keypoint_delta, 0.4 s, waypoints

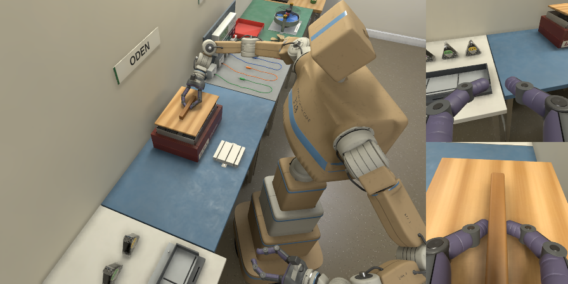R -113 958 1053, -31 59 -74, -92 0 39, 13, tips 0 -15 145, 0 14 145. L 144 891 302, -79 34 51, 54 0 84, 18, tips 0 18 146, 0 -17 146. Base. Camera 1150, 1 76 65, 100 -1 0

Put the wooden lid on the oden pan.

R500513497484497505508497495t500527485i500461474 L501500499497500497502500504t500500500i500500499 B500500500
